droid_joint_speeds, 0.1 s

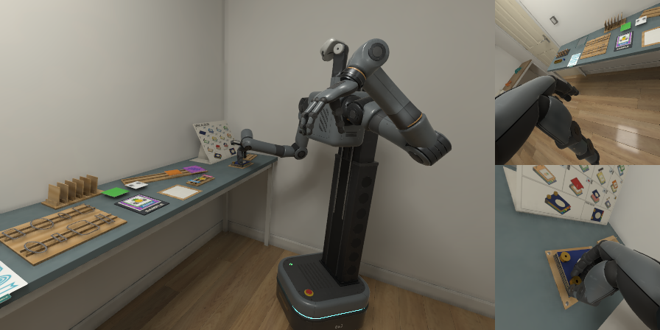R joints -6 17 1 110 -21 -105 88, 408 -451 835, 1 0 -100, -7 -100 0, 12, tips 17 34 123, 25 62 124, 6 61 124, -14 43 56. L joints -17 66 56 131 82 -98 17, 386 468 1175, 0 0 -100, -100 0 0, 96, tips 17 13 122, 29 -106 123, 6 -107 125, -18 -107 121. Torso joints 673. Base. Camera 764 1084 1257, -25 -93 -27, -97 25 3

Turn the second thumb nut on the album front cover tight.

[-0.05, 0.02, 0.00, 0.06, 0.02, 0.05, -0.05, 1.00, -0.009, -0.080, 0.027, 0.005, 0.040, 0.016, 0.000, 0.039, 0.020, 0.000, 0.000, 0.000, 0.00, 0.00, 0.00, 0.00, 0.00, 0.00, 0.00, 0.00, 0.000, 0.000, 0.000, 0.000, 0.000, 0.000, 0.000, 0.000, 0.000, 0.000, 0.000, 0.000, 0.000, 0.000, 0.000, 0.00]
